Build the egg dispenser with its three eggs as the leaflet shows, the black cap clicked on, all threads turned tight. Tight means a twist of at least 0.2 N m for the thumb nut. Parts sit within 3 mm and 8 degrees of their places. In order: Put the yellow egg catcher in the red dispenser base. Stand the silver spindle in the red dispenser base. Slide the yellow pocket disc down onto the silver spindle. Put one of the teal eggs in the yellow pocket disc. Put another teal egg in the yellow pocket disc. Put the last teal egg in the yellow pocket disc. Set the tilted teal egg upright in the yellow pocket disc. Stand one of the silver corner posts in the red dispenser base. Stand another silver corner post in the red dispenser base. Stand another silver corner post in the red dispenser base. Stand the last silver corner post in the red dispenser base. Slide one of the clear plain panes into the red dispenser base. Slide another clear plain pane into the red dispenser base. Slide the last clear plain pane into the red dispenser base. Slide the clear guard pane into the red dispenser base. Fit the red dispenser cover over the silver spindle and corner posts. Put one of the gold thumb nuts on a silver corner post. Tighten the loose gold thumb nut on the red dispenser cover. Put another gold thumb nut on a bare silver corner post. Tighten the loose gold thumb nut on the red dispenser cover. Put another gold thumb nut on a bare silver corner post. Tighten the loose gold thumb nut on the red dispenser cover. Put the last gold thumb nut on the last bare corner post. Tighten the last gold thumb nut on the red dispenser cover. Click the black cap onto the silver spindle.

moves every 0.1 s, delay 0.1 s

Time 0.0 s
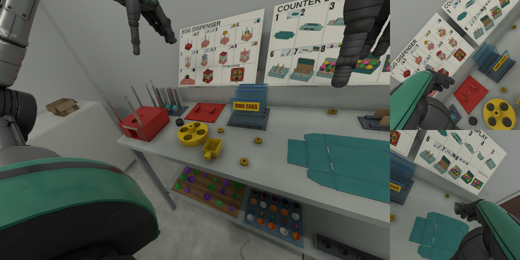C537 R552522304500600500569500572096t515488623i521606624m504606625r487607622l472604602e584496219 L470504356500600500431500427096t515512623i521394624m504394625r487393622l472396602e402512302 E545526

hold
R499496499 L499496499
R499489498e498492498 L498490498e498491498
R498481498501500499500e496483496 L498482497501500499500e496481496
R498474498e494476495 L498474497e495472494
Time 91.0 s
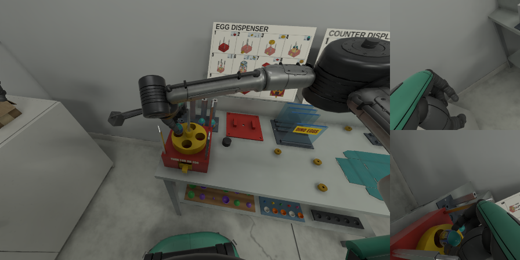C548 R484587329527596505476501597014t515527624i515566626m506545563r490543556l478542551e562527305 L379550313500600500487500401013t515473624i515433626m506457574r490460566l479461560e374521208 E494541

R500512500t500506499i501493498
R500508500t500502500i500498500
Rt500499500i500501500
Rt500499500i500502500
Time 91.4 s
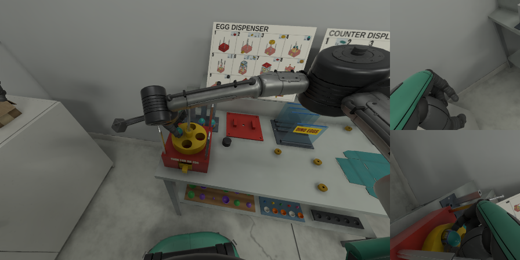C548 R484592329527596505476501597015t514526625i515567626m506545563r490543556l478542551e562529305 L379550313500600500487500401013t515473624i515433626m506457574r490460566l479461560e374521208 E494541

Rt500498500i500502500
Rt500498500i500502500
Rt500495500i500506500m500499503r500499502l500499501
Ri500505500m500499507r500497503l501497503
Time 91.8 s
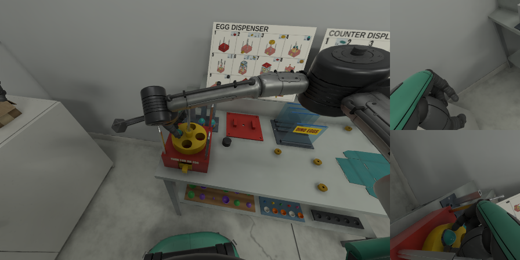C548 R484592329527596505476501597019t514524625i515569626m506545563r490543556l478542551e562529305 L379550313500600500487500401013t515473624i515433626m506457574r490460566l479461560e374521208 E494541

Rm500498507r500498506l501498505
Rm500500506r500499504
Rm500500505r500500503l500500502
Rr500500502l500501503
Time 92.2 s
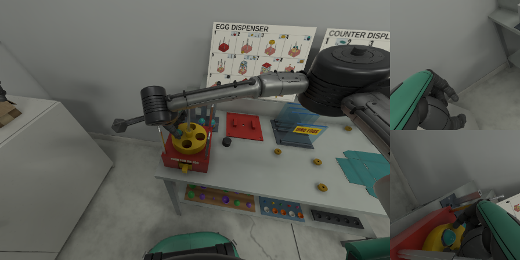C548 R484592329527596505476501597024t514520625i515574626m506543571r490540562l479539556e562529305 L379550313500600500487500401013t515473624i515433626m506457574r490460566l479461560e374521208 E494541

Rr500500502
Rm500500501r500500502l500500503
Rr500500502
R500498500r500500502
R500490500l501500501
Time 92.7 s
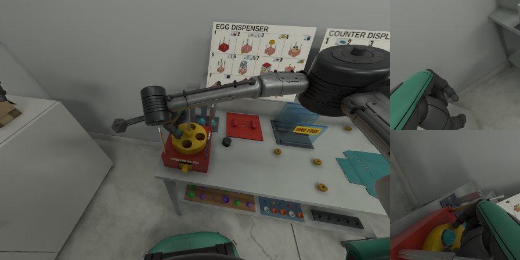C548 R484592329527596505476501597024t514520625i515574626m506543574r490540565l478539559e562529305 L379550313500600500487500401013t515473624i515433626m506457574r490460566l479461560e374521208 E494541

R500479500500498500500t500498500i500501500
R496467502500493501500i500502500
R492457504501486503500e512481497
R487453507503477506500t501499500e519481495
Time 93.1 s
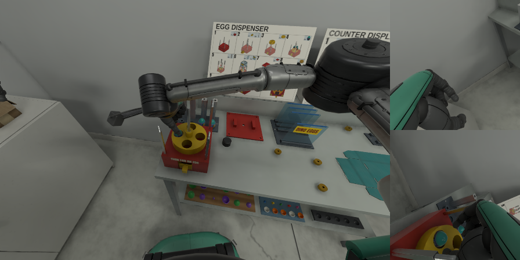C548 R483584329526596507472501596026t514519625i515575626m506543574r490540566l479539560e563526305 L379550313500600500487500401013t515473624i515433626m506457574r490460566l479461560e374521208 E494541

R485454510503470507500e525487494
R490457515504467507500e530493492
R499463519504467505500e531498491
R515475526504469502500e537502488
